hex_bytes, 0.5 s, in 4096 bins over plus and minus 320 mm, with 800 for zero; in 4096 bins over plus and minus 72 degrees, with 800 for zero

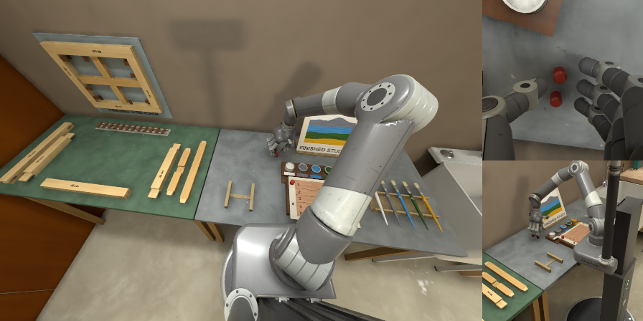R 213 717 590, -8 100 -1, -99 -8 -13, 37, tips 0 -31 175, 30 28 178, 0 29 178, -30 28 178. Base. Camera 777, 0 81 58, 100 0 0

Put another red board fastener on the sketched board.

7FF7FC840800800800CF48008297F98007E67FA8007E37F98007E67F8800800800
